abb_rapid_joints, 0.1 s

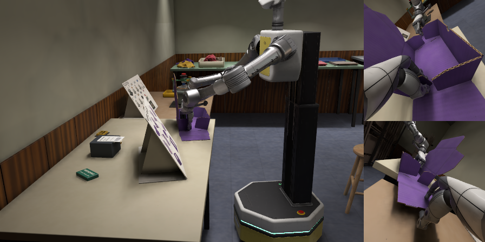R joints 16 52 -27 92 113 -49 -71, 564 -275 775, 14 43 -89, 34 82 45, 21, tips 15 24 122, 17 77 123, 7 47 81, -11 43 71. L joints 57 50 -82 105 72 -34 -10, 582 96 798, 1 0 -100, -24 97 0, 0, tips 17 -40 134, 24 -53 135, 6 -53 133, -11 -52 131. Torso joints 748. Base. Camera 695 1998 1385, -4 -96 -28, -100 5 -3
T_ROB_R: MoveAbsJ [16.0,52.2,-26.7,92.2,113.5,-49.3,-70.9], vmax, fine, tool0;
T_ROB_R: g_MoveTo 21.2;
T_ROB_R: Set_thumb [15.4,24.4,122.0];
T_ROB_R: Set_index [17.2,76.6,123.4];
T_ROB_R: Set_middle [6.5,47.1,80.7];
T_ROB_R: Set_ring [-11.0,43.4,71.2];
T_ROB_L: MoveAbsJ [57.4,49.9,-82.4,105.0,72.4,-33.7,-9.6], vmax, fine, tool0;
T_ROB_L: g_MoveTo 0.0;
T_ROB_L: Set_thumb [16.8,-39.7,133.6];
T_ROB_L: Set_index [24.2,-52.8,135.3];
T_ROB_L: Set_middle [6.3,-53.0,133.1];
T_ROB_L: Set_ring [-11.1,-52.1,131.1];
Set_torso [748.5];
Set_base [0.0,0.0,0.0];

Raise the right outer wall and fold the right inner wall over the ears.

T_ROB_R: MoveAbsJ [16.4,51.6,-27.9,93.6,111.7,-47.6,-68.8], vmax, fine, tool0;
T_ROB_R: g_MoveTo 21.3;
T_ROB_R: Set_thumb [15.3,24.6,121.8];
T_ROB_R: Set_index [17.1,77.0,123.5];
T_ROB_R: Set_middle [6.5,47.1,81.0];
T_ROB_R: Set_ring [-11.0,43.4,71.8];
T_ROB_L: MoveAbsJ [56.7,49.1,-82.9,103.4,72.9,-33.0,-10.7], vmax, fine, tool0;
T_ROB_L: Set_thumb [20.6,-71.8,119.3];
T_ROB_L: Set_index [19.9,-35.4,126.8];
T_ROB_L: Set_middle [5.5,-47.4,130.7];
T_ROB_L: Set_ring [-11.0,-48.1,129.3];
Set_torso [747.5];
Set_base [-0.1,0.0,0.0];
